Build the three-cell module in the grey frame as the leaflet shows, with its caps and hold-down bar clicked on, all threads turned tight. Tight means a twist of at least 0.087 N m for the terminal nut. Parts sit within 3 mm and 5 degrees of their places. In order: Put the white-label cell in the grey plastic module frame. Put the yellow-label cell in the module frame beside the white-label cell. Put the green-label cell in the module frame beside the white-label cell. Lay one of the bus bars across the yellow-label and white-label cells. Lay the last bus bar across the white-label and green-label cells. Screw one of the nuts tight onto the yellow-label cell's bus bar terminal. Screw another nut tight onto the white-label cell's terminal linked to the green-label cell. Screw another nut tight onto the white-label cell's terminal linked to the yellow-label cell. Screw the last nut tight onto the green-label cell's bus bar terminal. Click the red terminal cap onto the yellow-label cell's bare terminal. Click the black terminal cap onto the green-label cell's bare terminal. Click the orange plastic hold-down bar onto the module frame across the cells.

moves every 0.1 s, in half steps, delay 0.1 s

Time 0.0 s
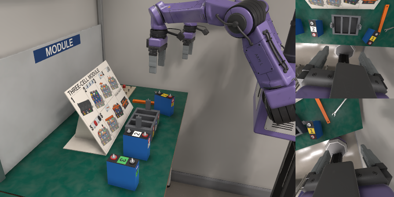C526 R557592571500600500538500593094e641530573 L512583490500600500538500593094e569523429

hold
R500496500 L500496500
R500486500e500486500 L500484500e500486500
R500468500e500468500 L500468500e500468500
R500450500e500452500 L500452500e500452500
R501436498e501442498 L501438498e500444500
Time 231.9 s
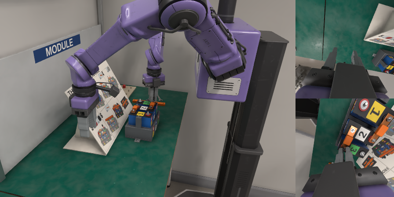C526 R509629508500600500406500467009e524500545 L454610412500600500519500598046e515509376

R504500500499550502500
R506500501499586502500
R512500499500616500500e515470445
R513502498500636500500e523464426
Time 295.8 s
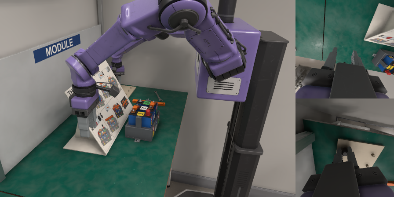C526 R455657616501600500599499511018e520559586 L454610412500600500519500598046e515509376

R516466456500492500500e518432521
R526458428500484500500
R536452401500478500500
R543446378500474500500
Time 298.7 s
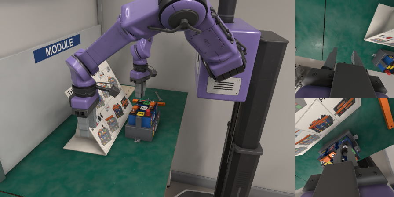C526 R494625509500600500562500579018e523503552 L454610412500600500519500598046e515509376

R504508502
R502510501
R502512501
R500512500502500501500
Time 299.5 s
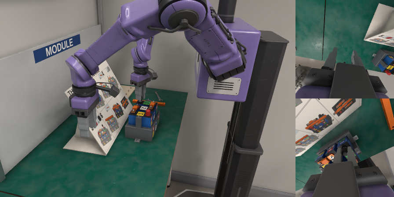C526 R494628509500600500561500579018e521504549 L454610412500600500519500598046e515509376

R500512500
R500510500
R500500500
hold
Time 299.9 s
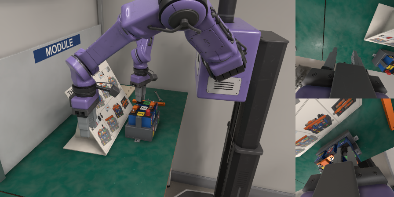C526 R494629509500600500561500579018e520505548 L455610412500600500519500598046e515509376

hold
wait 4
R500504500
R500508500
R502512501498500499500
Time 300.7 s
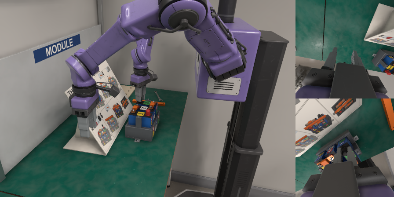C526 R494629509500600500561500579018e521505548 L454610412500600500519500598046e515509376

R502518501
R502522501
R502528501
R500530500
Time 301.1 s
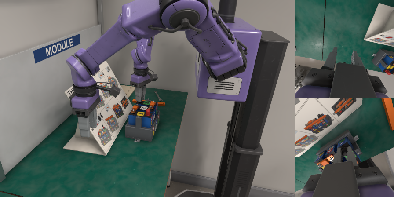C526 R494630509500600500561500579018e520505548 L455610412500600500519500598046e515509376

R497502501500500500500
hold
hold
hold
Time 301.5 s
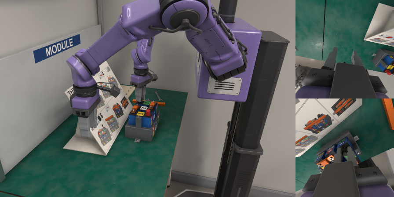C526 R494630509500600500561500579018e520505548 L455610412500600500519500598046e515509376

hold
hold
R500498500
R500496500
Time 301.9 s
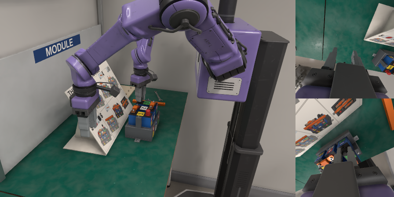C526 R494630509500600500561500579018e520505548 L455610412500600500519500598046e515509376

hold
R500494500
hold
hold
R500500500
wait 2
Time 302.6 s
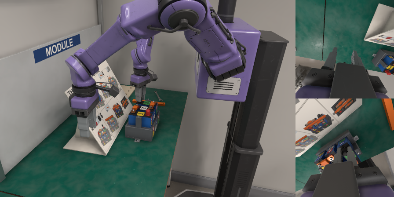C526 R494630509500600500561500579018e521505548 L454610412500600500519500598046e515509376

hold
R502498501500500500510
R500494500500500500507
R502486501
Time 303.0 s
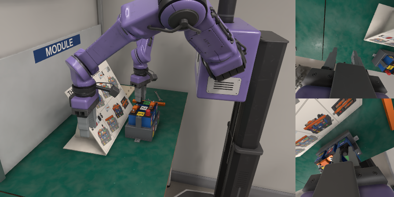C526 R494630509500600500561500579028e521505548 L454610412500600500519500598046e515509376

R502476501
R503458508500498500500
R505444521500494500500
R513458557501484498500e541482573
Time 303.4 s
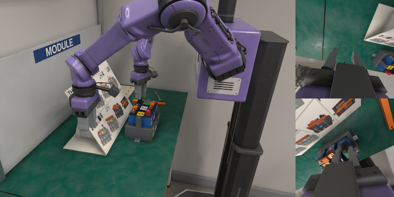C526 R494625510500600500561500579025e523503550 L454610412500600500519500598046e515509376

R521486594501476498500e538496592
R528524623499470497500e530514599
R532554634498466499500e522524593
R533574635500466500500e511536582
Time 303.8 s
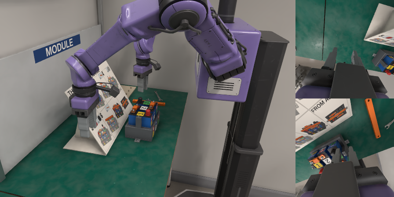C526 R497623525500600500550500586025e529501563 L455610412500600500519500598046e515510376

R533584632500466500500
R534586626502466501500
R530586620502468501500e502552562
R527578604502474501500e502550553
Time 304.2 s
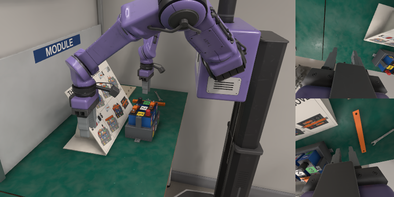C526 R502636546500600499533501594025e530508576 L454610412500600500519500598046e515509376

R523566586503478499500
R515548562503484499500
R510532541
R504518522500494500500
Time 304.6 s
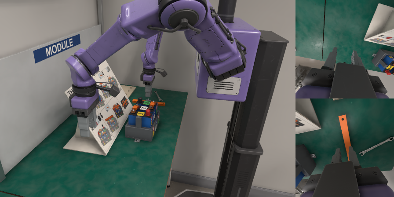C526 R506647559500600500521500598025e531515584 L454610412500600500519500598046e515509376

R503508511500498500500
hold
hold
hold
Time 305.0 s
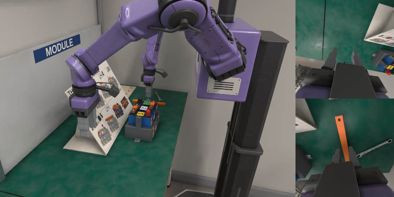C526 R506648561501600500520500598025e531517585 L454610412500600500519500598046e515509376

hold
R498506499500500500518
R498514499
R501528498
R501540498e472530492
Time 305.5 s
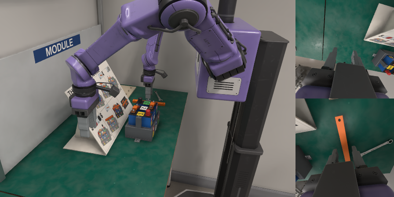C526 R506650561500600500520500598043e530517585 L455610412500600500519500598046e515509376

R500546500501502503500e471536494
R500544500
R500536500
R500526500500500500500
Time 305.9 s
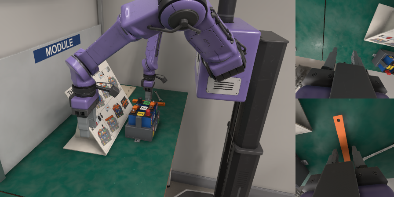C526 R506657561500600500520500598043e526522584 L454610412500600500519500598046e515509376

R501516498
R500508500
hold
hold
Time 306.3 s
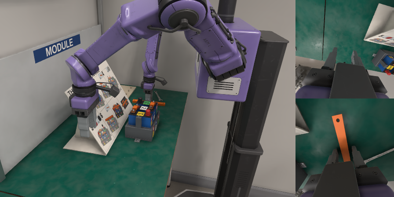C526 R506659561500600500520500598043e524525583 L454610412500600500519500598046e515509376

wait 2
R500500500500500500460
R500500500500500500460
R500500500500500500471
hold
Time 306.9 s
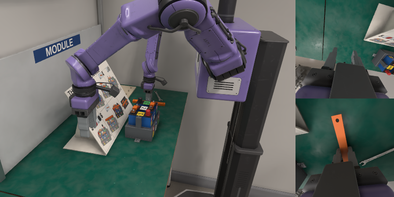C526 R506659561500600500520500598021e524525583 L454610412500600500519500598046e515509376

R500498500
R501490498
R502480496500498500500
R499464488500492500500
R498448478500484500500
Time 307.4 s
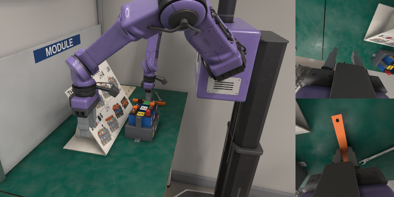C526 R506658561500600500520500598021e524524583 L454610412500600500519500598046e515509376

R495428454500470500500e522446484
R492414433500458500500e527440483
R490402411500444500500e527440478
R489398395500432500500e525446477
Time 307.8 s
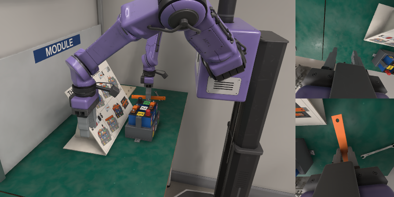C526 R505646553499600500503500600021e527516581 L454610412500600500519500598046e515509376

R488398385500424500500e520456474
R487400378501420498500e513466475
R487406374501416498500e501476471
R485410368498414499500e490486468
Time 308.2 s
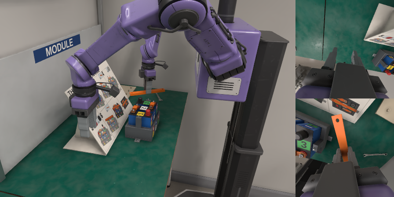C526 R503630535499600501462499592021e531508577 L454610412500600500519500598046e515509376

R486420362498410499500e476494460
R484430358498408499500e464504452
R484452358498408499500e450518440
R484476363498414499500e440530433
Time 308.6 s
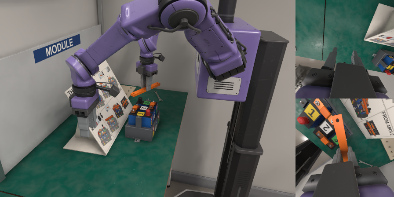C526 R501617513500600501422499563021e528506570 L455610412500600500519500598046e515509376

R488512390498430499500e439540435
R492540421497450501500e445544442
R494548456499470502500e460538461
R497542480
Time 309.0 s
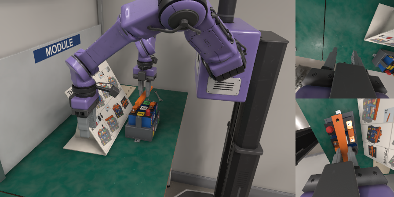C526 R499618495500600501404500529021e519511560 L454610412500600500519500598046e515509376

R498528495
hold
hold
hold
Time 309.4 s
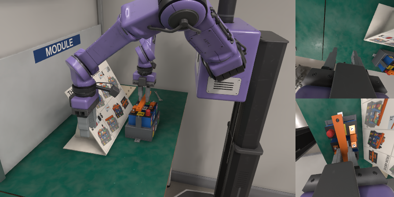C526 R499623494500600500403500525021e515514557 L454610412500600500519500598046e515509376

R500500500
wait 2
R500500500498500499500
R501504498
R500508500
R500512500
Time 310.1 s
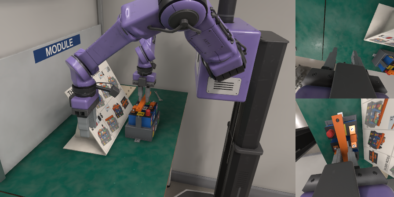C526 R499623494500600500403500525021e515515557 L454610412500600500519500598046e515509376

R500514500
R500514500
R500514500
R502516501
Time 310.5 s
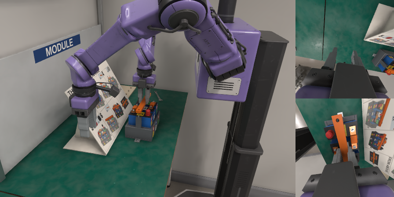C526 R499625494500600500403500525021e514516556 L454610412500600500519500598046e515509376

R502516501
R502516501
R500514500
R500514500
